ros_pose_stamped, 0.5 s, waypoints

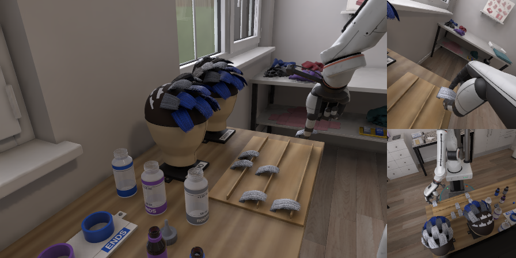R 470 -222 86, 17 3 -99, 27 -96 1, 17, tips 22 39 176, 22 92 178, 10 62 97, -14 57 86, -30 57 78. Base. Camera 160 605 449, 66 -64 -39, -71 -70 -4
pose: {position: {x: 0.4696, y: -0.2218, z: 0.0862}, orientation: {x: -0.987, y: -0.137, z: -0.084, w: 0.004}}
gripper: {position: 0.0171}
thumb: {thumb_x: 0.0215, thumb_y: 0.0385, thumb_z: 0.1761}
index: {index_x: 0.0220, index_y: 0.0922, index_z: 0.1779}
middle: {middle_x: 0.0095, middle_y: 0.0616, middle_z: 0.0968}
ring: {ring_x: -0.0135, ring_y: 0.0570, ring_z: 0.0864}
little: {little_x: -0.0295, little_y: 0.0572, little_z: 0.0780}
base: {forward: 0.0000, left: 0.0000, turn_left: 0.000}

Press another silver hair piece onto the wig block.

pose: {position: {x: 0.5084, y: -0.1683, z: 0.1817}, orientation: {x: -0.987, y: -0.138, z: -0.082, w: 0.006}}
gripper: {position: 0.0021}
thumb: {thumb_x: 0.0225, thumb_y: 0.0512, thumb_z: 0.1735}
index: {index_x: 0.0237, index_y: 0.0793, index_z: 0.1747}
middle: {middle_x: 0.0096, middle_y: 0.0627, middle_z: 0.0902}
ring: {ring_x: -0.0137, ring_y: 0.0582, ring_z: 0.0812}
little: {little_x: -0.0302, little_y: 0.0587, little_z: 0.0730}
base: {forward: -0.0001, left: 0.0005, turn_left: 0.000}
